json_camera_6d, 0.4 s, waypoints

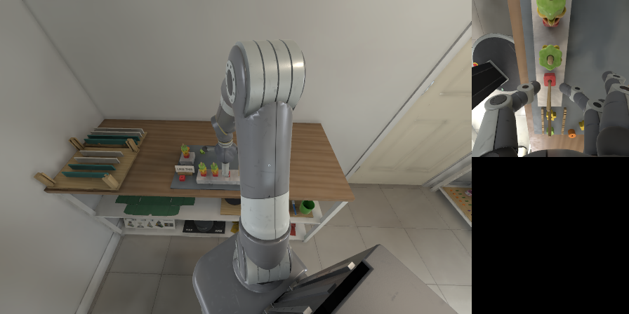R -43 57 864, 0 65 76, 7 -75 65, 36, tips 0 -31 176, 30 103 172, 0 28 178, -30 109 170. Base. Head -33 49. Camera 788, 0 -66 -75
{"arm": {"position": [-0.043, 0.057, 0.864], "rotation": [-0.998, -0.049, 0.045, 0.066, -0.754, 0.653], "gripper": 0.036, "thumb": [0.000, -0.031, 0.176], "index": [0.030, 0.103, 0.172], "middle": [0.000, 0.028, 0.178], "ring": [-0.030, 0.109, 0.170]}, "base": [0.000, 0.000, 0.000], "head": [-0.578, 0.854]}

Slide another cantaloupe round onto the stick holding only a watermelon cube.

{"arm": {"position": [-0.028, 0.001, 0.808], "rotation": [-0.951, -0.232, 0.205, 0.309, -0.717, 0.625], "gripper": 0.040, "thumb": [0.000, -0.033, 0.176], "index": [0.030, 0.123, 0.159], "middle": [0.000, 0.030, 0.178], "ring": [-0.030, 0.125, 0.156]}, "base": [0.000, 0.000, 0.000], "head": [-0.577, 0.854]}
